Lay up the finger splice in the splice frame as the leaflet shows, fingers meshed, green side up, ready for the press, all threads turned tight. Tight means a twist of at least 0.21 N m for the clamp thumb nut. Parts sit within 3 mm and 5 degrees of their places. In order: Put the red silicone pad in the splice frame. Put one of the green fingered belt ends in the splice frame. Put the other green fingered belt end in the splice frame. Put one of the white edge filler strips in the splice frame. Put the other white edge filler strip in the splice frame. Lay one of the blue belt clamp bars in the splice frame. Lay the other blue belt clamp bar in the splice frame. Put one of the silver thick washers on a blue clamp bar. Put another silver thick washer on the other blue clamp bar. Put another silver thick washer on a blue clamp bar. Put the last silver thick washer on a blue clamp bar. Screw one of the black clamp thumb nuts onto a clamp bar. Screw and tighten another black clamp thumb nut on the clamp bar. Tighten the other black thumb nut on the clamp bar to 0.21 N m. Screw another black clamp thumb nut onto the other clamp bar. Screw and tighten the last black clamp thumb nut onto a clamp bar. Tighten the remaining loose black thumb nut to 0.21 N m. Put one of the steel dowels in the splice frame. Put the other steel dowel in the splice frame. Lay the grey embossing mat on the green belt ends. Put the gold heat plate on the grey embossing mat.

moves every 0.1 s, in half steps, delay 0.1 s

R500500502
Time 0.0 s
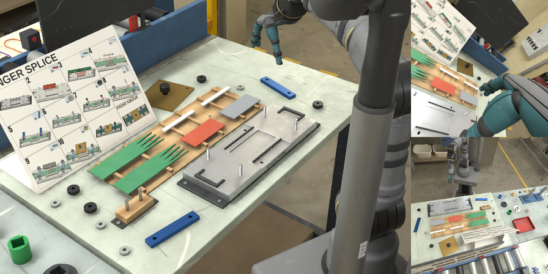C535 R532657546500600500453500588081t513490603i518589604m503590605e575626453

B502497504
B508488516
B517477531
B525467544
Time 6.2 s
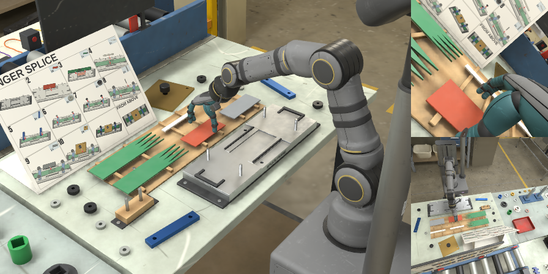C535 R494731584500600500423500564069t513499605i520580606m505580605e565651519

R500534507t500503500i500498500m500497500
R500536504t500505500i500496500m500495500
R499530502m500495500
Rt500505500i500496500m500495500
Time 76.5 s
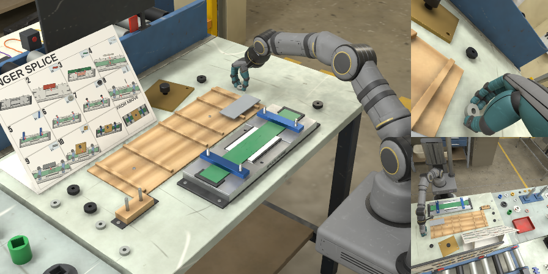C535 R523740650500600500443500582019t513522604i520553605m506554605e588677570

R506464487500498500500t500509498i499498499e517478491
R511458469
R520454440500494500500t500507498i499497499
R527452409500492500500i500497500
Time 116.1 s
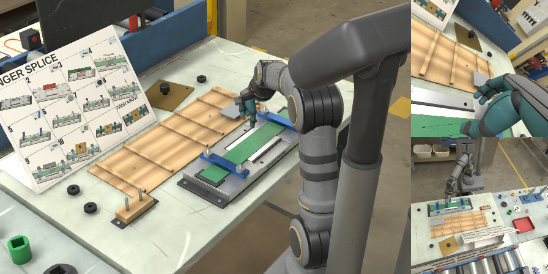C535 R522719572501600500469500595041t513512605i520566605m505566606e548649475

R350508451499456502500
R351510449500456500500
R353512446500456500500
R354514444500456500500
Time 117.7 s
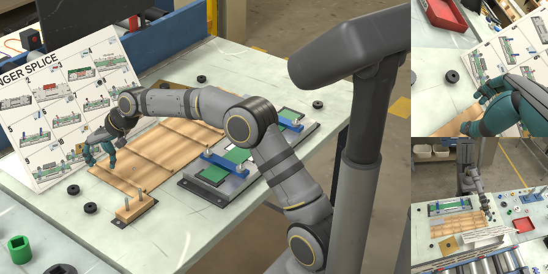C535 R429728537501600500404501527041t513512605i520566605m505566606e519667490

R441524469499482502500
R470518484
R487512494
hold
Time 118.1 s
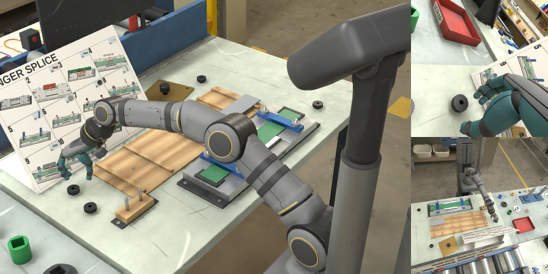C535 R417732531501600499401501515041t513512605i520566605m505566606e510677491

hold
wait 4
R502496501
hold
hold
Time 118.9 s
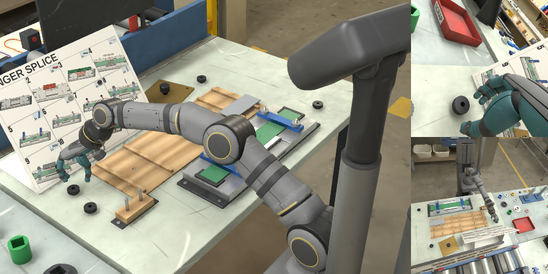C535 R416733531500600499401500515041t513512605i520566605m505566606e510677491

hold
R498502496
R495506490500498500500
R490512482
R489516479
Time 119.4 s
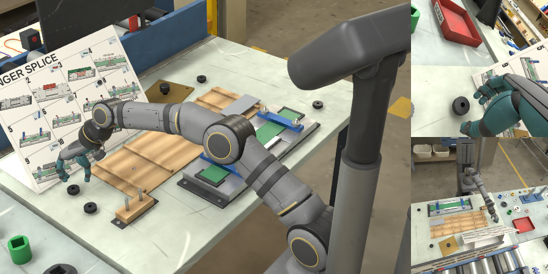C535 R416733531500600499401500514041t513512605i520566605m505566606e510677491

R490522485
R495526490t500505500i500497500m500496500
R498526496t500507500i500495500m500494500
R498522499i500495500m500494500
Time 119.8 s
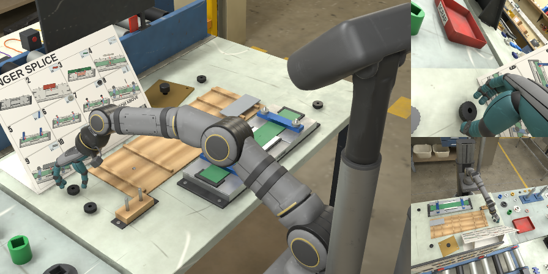C535 R414736528500600499401500514040t513513605i520565605m505565606e509678491

R500514500t500505500i500495500m500494500
Rt500505500i500495500m500494500
R502502501502500501500t500505500i500495500m500494500
Rt500500499i500495500m500499499
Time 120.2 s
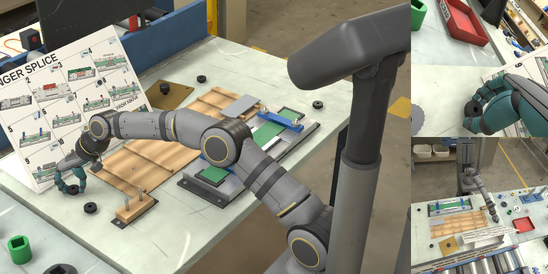C535 R414739528500600499401500514026t513520605i520559605m505558606e508679491

hold
Rt500506498i499499499m500496498
R502498501t500512498i499498499m500494499
R500486500
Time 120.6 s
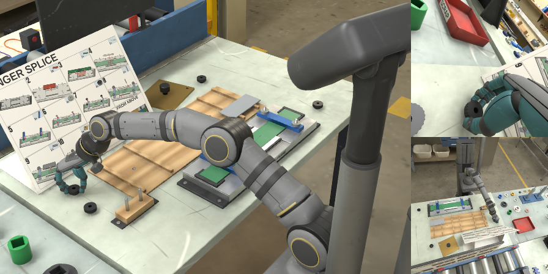C535 R414739528500600500401500514024t513519604i520556605m505557605e509678491

R503472502t500510499
R517462506500498500500t500508498m500494498
R538456511i499497499
R574454521500496500500
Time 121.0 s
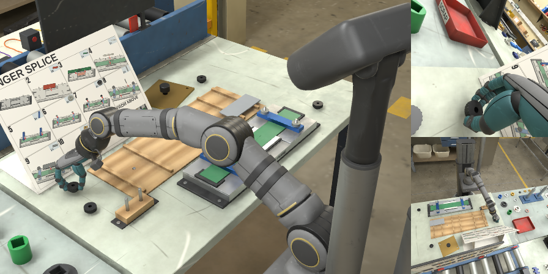C535 R415735528500600500401500513023t513521605i520557605m506557606e511676491

R603452530498496499500
R631456539498494499500t501510498i500496499
R643460542498492499500t501511498m499493498
R650466542500492500500t501512497i500495499m499493497
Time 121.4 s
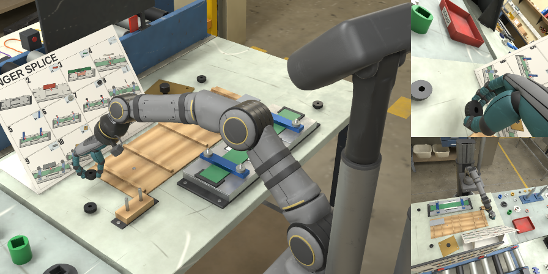C535 R428729532500600500401500512023t513521604i520556605m506557606e520667491

R652470543500492500500
R652472543498492499500
R652474543498492499500t500512497
R653476544499492497500
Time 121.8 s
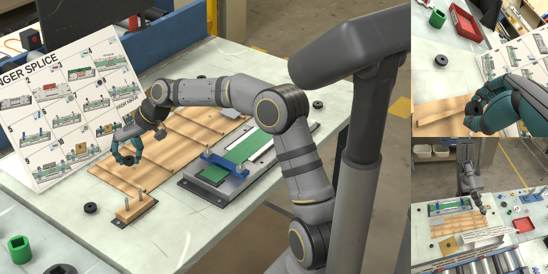C535 R452724538499600500400499507022t513522604i520556605m505556605e536658490

R653478544499492497500
R653480544498492499500
R649484544498492499500
R635490540
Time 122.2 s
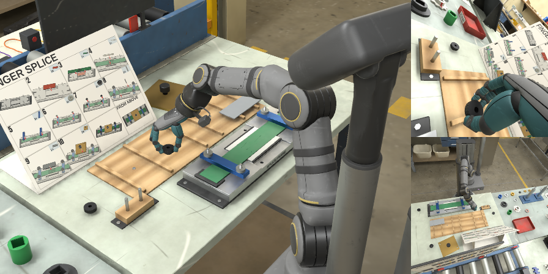C535 R479720545500600500400500503022t513522604i520556605m505556605e549652485

R613498533498494499500
R577506523
R546512514
R521512508
